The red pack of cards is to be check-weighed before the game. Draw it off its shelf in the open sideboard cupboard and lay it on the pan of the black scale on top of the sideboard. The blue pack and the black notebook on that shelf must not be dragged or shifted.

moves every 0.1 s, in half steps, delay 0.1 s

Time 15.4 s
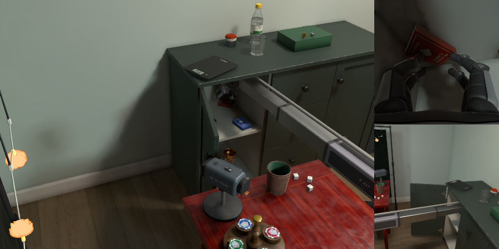C533 R555785752490589545402500479050t518468646i518534646m482533647r482467647e572732702

Ri500499501
Ri500498501
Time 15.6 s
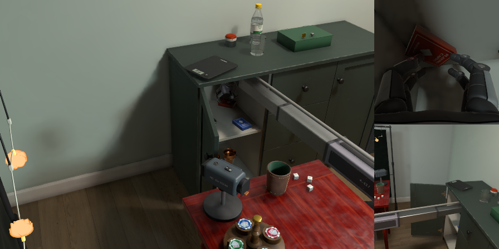C533 R555786752490589544402499479050t518468646i518534646m482533647r482467647e572732703

hold
Rt501498501i500498502
R500506500502500500500
R498502496506502500500
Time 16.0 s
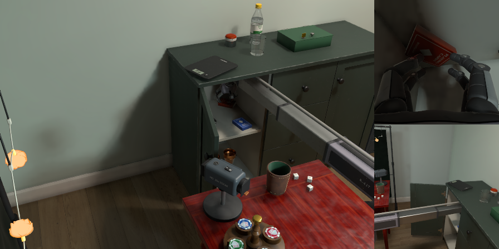C533 R555786752490589544402499480050t518468646i518534646m482533647r482467647e572732703

R498502490506504500500i500498502
R496502484502506500500
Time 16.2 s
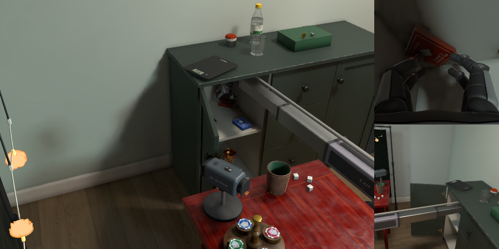C533 R555785752490588546402499480050t518467646i518533646m482533647r482467647e571732702

R494504476500510498500
R489504468500512498500i500501501
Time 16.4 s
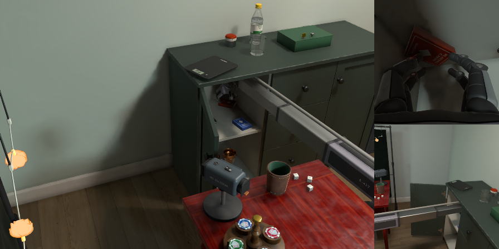C533 R554785751491588547402499483049t518465647i518531647m482533647r482467647e571732700

R487504464500516498500
R487504464500518498500t501502500i500504501
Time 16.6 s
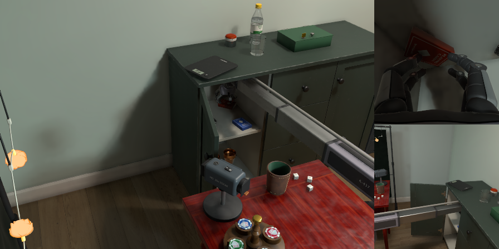C533 R554785748494588547401499487049t518464647i518529647m482533647r482467647e569732697

R487504462500522500500t501503500
R487504462500522500500i500506502
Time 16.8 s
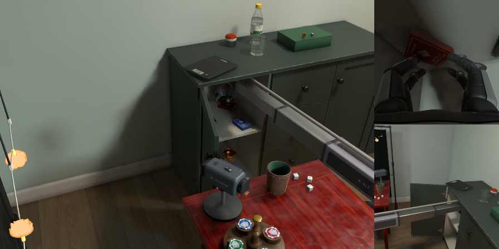C533 R553785744497588547400500494047t518465647i518529646m482533647r482467647e566732693

R487504466500522500500t501502500i500507502
R487504468500524500500t501502500
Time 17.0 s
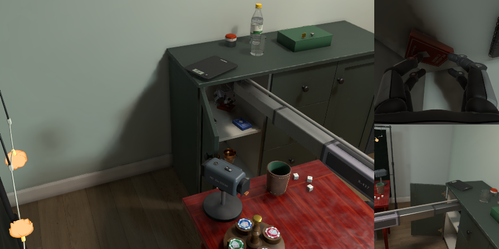C533 R551785740501588548400500503047t518466647i518529646m482533647r482467647e563732689

R489504474500518500500i500507501
R492502482500512500500i500504500
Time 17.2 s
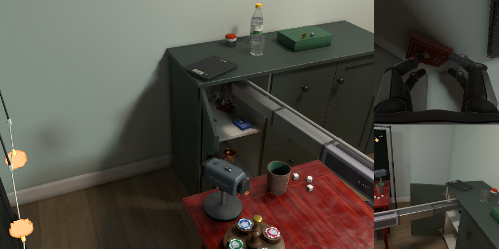C533 R551785737506588547401500512050t518468647i518533648m482533647r482467647e560732686

R496500492504506500500i500499499
R498494496508500500500t501498501i500499499m500501500r500498500
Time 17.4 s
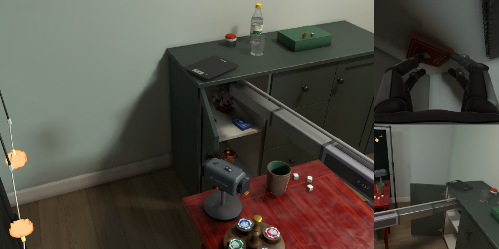C533 R550785735508588547401501516052t518468647i518536648m482533647r482467647e558732685

R500492494510490502500t501492500i500504499m500507500r500493500
R502490492508478502500t501486500i500510500m500512500r500487500
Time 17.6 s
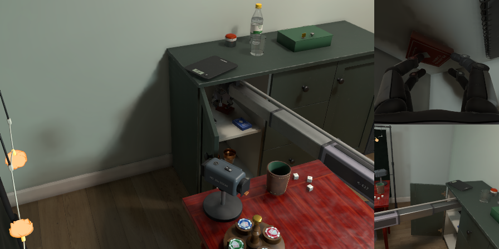C533 R550785735509586549401501516052t519467647i518535647m482533647r482467647e557732683

R504492492506470500500t499483500i500515500m500516500r500484500
R504496492502466500500t499489500
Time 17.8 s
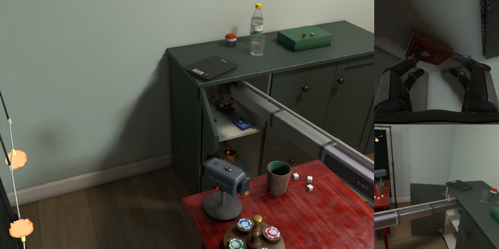C533 R550784734505585553400500509063t520460647i518539647m482539647r482461647e560732680

R506498492500464500500
R506498492500464500500
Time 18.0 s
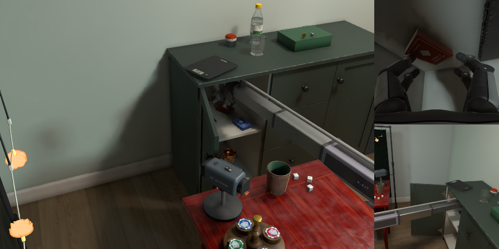C533 R550784733498584554400500496082t519450647i518548647m482548647r482452647e564732678

R504498492500464500500
R502500492500464500500m500501500
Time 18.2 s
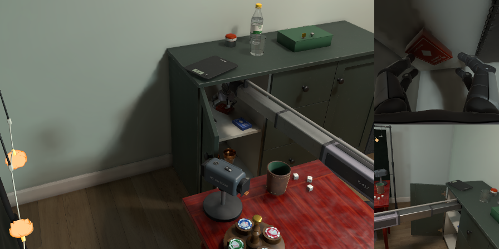C533 R550784732491584553401500483085t519449647i518550647m482550647r482450647e568732678

R504502492498464500500
R504502492498464500500
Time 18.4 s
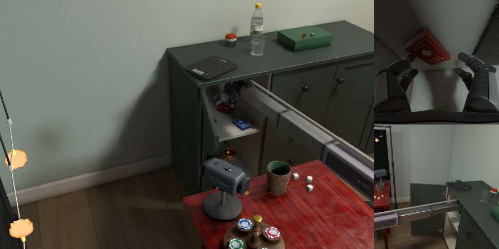C533 R550784731484584551405500470085t519449647i518551647m482550647r482450647e572732678

R504500492500466500500
R502500492500466500500
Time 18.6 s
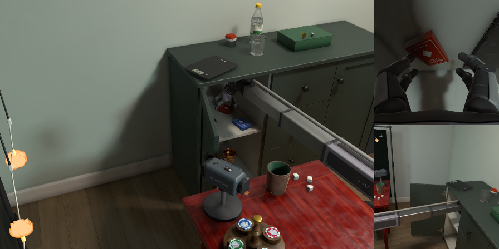C533 R551784730478585548409500457085t519449647i518551647m482551647r482450647e576732679

R502500494500474500500
R502502498500482500500
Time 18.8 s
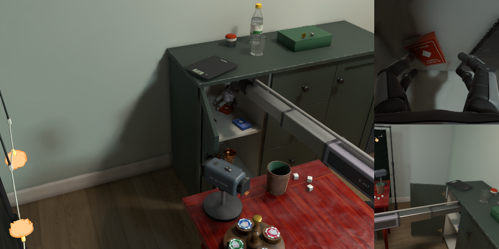C533 R551784729472585545416500446085t519449647i518551647m482551647r482450647e579732679

R502500498
R500500500498496500500
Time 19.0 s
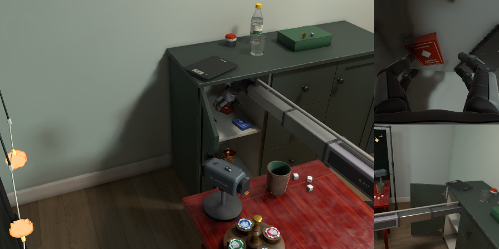C533 R551784729469585543420501440085t519449647i518551647m482551647r482450647e581732680

hold
R500500500500500500500
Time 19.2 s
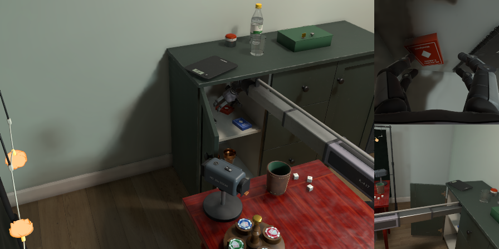C533 R551784729468585542421500439085t519449647i518551647m482551647r482450647e582732680

hold
R500502506500498500500
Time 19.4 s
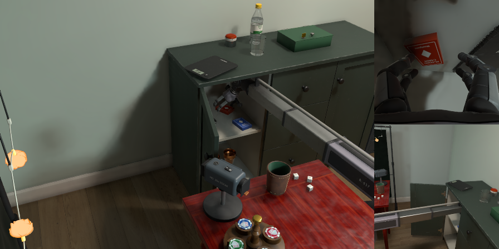C533 R551784729468585542421500439085t519449647i518551647m482551647r482450647e582731681

R502502514500496500500
R504506522496490498500
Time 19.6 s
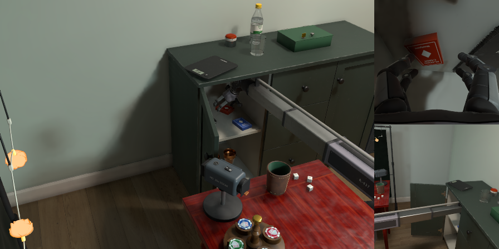C533 R551784729468585542421500439085t519449647i518551647m482551647r482450647e582732681

R507510526492486494500
R506516524488486488500
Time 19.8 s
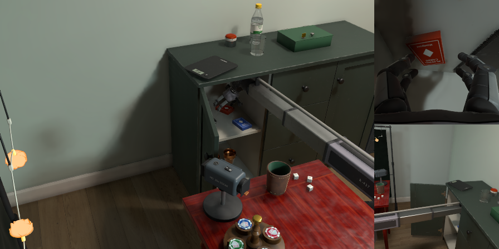C533 R551784731467585540423500436085t519449647i518551647m482551647r482450647e582732684

R506520514484486484500
R504520508484488484500
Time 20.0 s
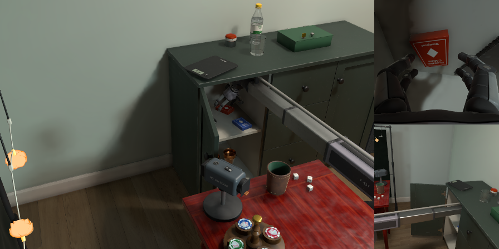C533 R552786734468588534427500432085t519449647i518551647m482551647r482450647e582732690

R504518504484490484500
R502514500486492484500
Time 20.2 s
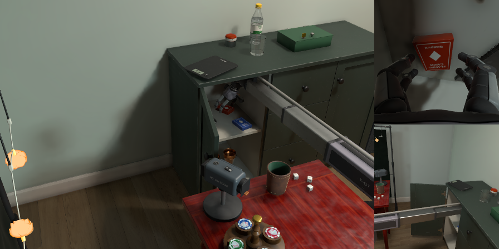C533 R553788735472592527430500429085t519449647i518551647m482551647r482450647e580732695

R502510498490492486500
R502506498492496490500
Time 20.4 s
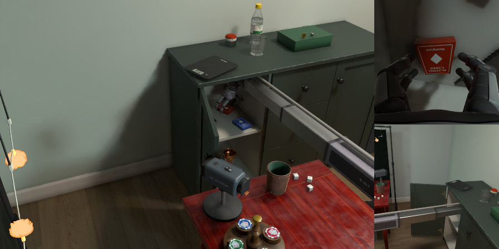C533 R553790734477595521432500426085t519449647i518551647m482551647r482450647e578732699

R502504500494498494500
hold
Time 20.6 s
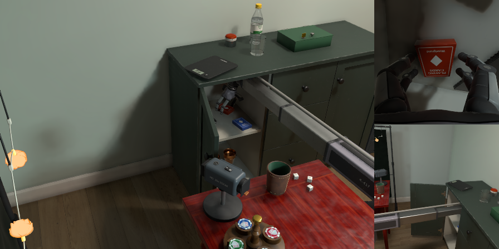C533 R553791734480596518434500425085t519449647i518551647m482551647r482450647e576732700

hold
Rt500502500i500499500m500499500r500501500
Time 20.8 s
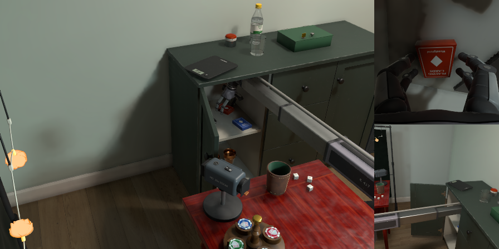C533 R553791734481597516434500425086t519449647i518551647m482551647r482450647e576732701

Rt500505500i500496500m500495500r500505500
hold
Ri500495500m500495500r500505500
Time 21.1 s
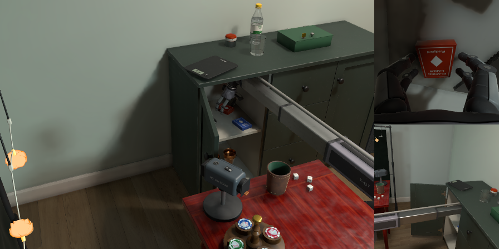C533 R553791734481597516434500425083t519451647i518551647m482549647r482451647e576732701

Ri500495500m500495500r500505500
Rt500502500i500495500m500495500r500505500
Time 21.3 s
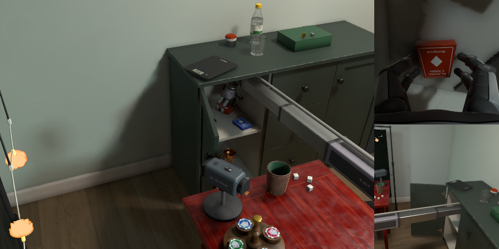C533 R553791734481597516434500425079t519454647i518549647m482546647r482454647e576732701

Ri500495500m500495500r500505500
Rt500502500i500495500m500495500r500505500
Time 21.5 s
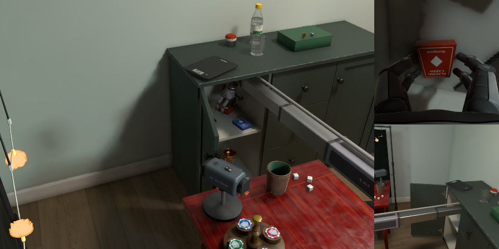C533 R553791734481597516434500425076t519454647i518547647m482543647r482457647e576732701

Rt500503500i500495500m500495500r500505500
Rt500504500i500495500m500495500r500505500
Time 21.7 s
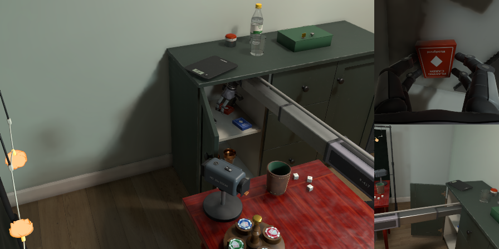C533 R553791734481597516434500425071t519456647i518544646m482540647r482460647e576732701

Rt500504500i500495500m500500499r500499500
Rt500505500i500495500r500499500
Rt500505500i500495500
Rt500501499i500495500
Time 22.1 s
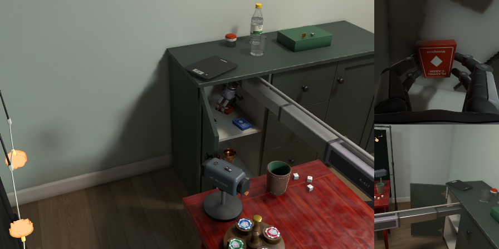C533 R553791734481597516434500425064t519460647i518540646m482541646r482460647e576732701

Rt500502499i500497500m500496500r500503499
Rt500507499i500490499m500489500r500510499
Rt500512499i500484498m500484499r500516498
Rt500513498i500481497m500482497r500518497
hold
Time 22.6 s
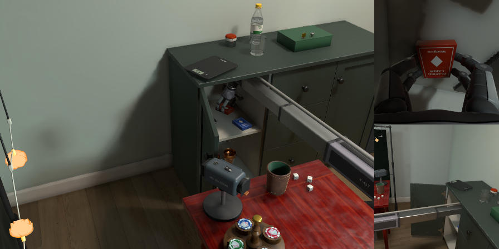C533 R553791734481597516434500425061t519462646i518539646m482539646r482462646e576732701

hold
R500500500504502502500
R500496498506504506500
R498492498510506510500
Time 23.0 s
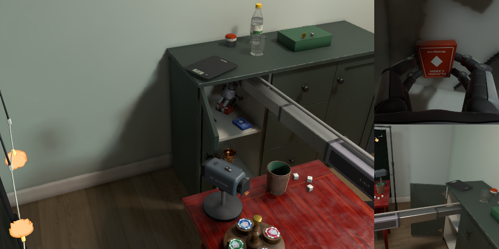C533 R553791734480596517434500425061t519462646i518539646m482539646r482462646e576732701

R496488496514508514500
R496482490518512518500
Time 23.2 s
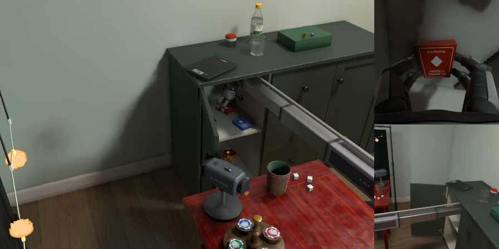C533 R553790734478595521432500427061t519462646i518539646m482539646r482462646e578732699

R496476484520516522500
R495468472522518522500
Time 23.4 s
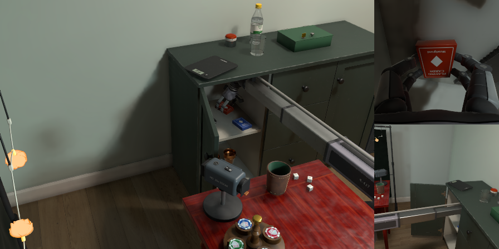C533 R553789733473592528429500429061t519462646i518539646m482539646r482462646e580732694

R497466460522520520500
R501466438522520518500
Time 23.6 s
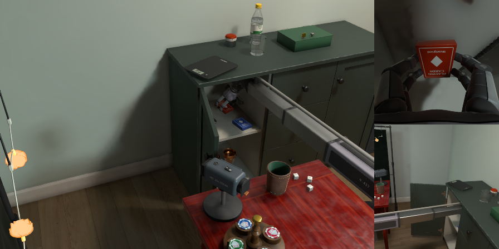C533 R552785731468587537425500434061t519462646i518539646m482539646r482462646e583732686

R502470418520518516500
R506476404516514512500
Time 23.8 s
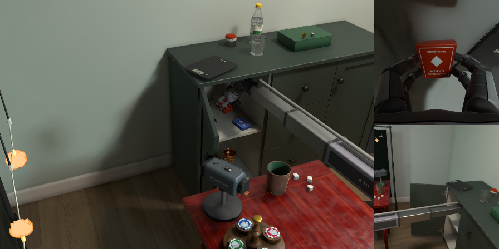C533 R552781725465581547420500440061t519462646i518539646m482539646r482462646e584732674

R512484396512510508500
R516490396
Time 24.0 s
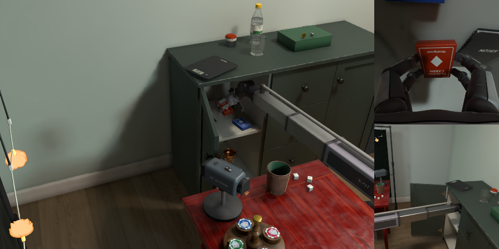C533 R552779715465576554416500445061t519462646i518539646m482539646r482462646e586732659

R516496396502502502500
R520500398500500500500
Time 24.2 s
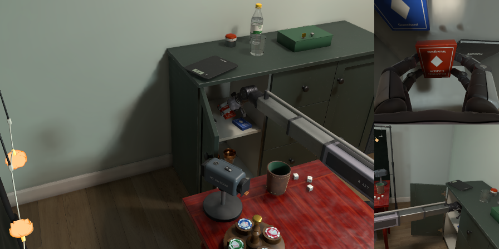C533 R554777703464574557415500447061t519462646i518539646m482539646r482462646e588732646

R520504398
R520504396498498498500
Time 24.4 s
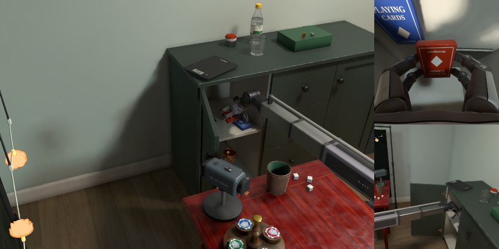C533 R556777692464574557415500447061t519462646i518539646m482539646r482462646e590732635

R522504396496498498500
R524506395496496498500
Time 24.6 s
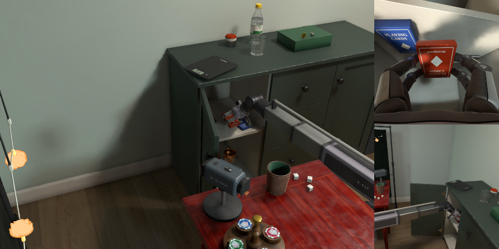C533 R558778681464574557415500447061t519462646i518539646m482539646r482462646e593732625

R522506396496496498500
R522508396494496496500
